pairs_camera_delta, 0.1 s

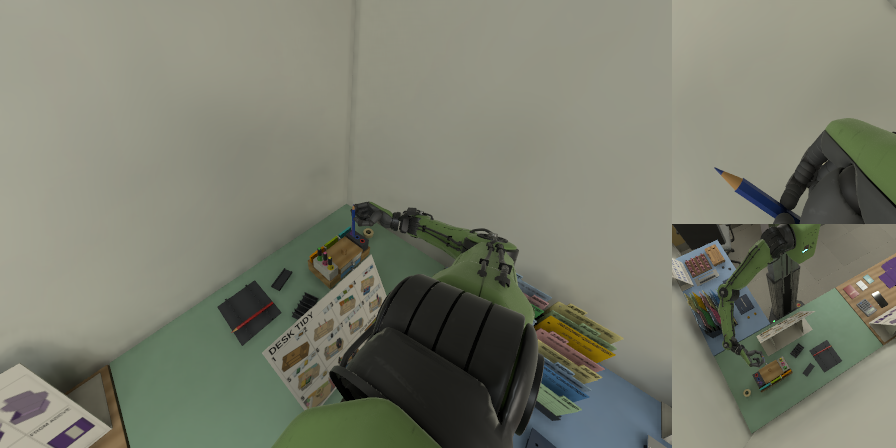R 53 -21 766, -95 30 -12, -31 -71 64, 0, tips 17 35 106, 19 55 108, 6 44 65, -10 42 57. Base. Head -49 46. Camera 874, 0 -70 -72

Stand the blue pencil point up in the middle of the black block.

position x=-2 y=+0 z=+0 rotation rx=+0.0 ry=-0.1 rz=-0.1 thumb thumb_x=+0 thumb_y=+4 thumb_z=-2 index index_x=+1 index_y=-5 index_z=-4 middle middle_x=+0 middle_y=+0 middle_z=+0 ring ring_x=+0 ring_y=+0 ring_z=+0 | base forward=+0 left=+0 turn_left=-2.2
